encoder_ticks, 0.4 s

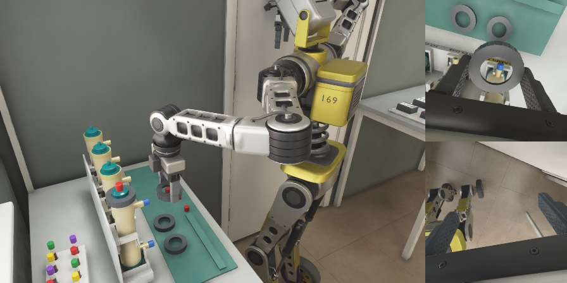R joints 9 120 25 122 -51 100 -148, 275 -318 1225, 3 -7 -100, 13 -99 7, 110. L joints 90 124 -96 122 -93 82 61, 195 511 983, 5 0 -100, -90 44 -4, 68. Torso joints 466. Base. Camera -291 1003 1503, 50 -72 -48, -82 -58 1
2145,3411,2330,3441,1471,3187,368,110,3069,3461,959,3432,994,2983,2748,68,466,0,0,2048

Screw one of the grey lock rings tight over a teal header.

2145,3413,2331,3439,1473,3188,367,110,3089,3355,1108,3377,1069,3114,3328,55,465,0,0,2048
